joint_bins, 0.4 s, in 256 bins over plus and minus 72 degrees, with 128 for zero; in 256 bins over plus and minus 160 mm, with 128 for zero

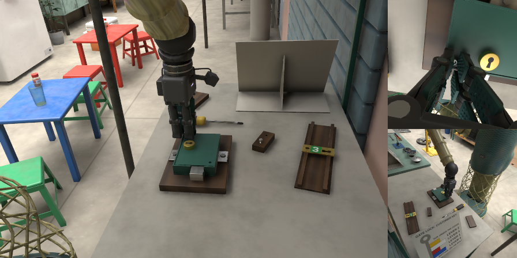R joints 117 21 49 112 -73 -55 -85, 650 -12 861, -1 0 -100, -34 -94 1, 8. Torso joints 611. Camera 638 -699 1276, 4 85 -52, 99 -10 -8

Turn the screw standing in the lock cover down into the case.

134 121 120 126 137 136 206 0 128
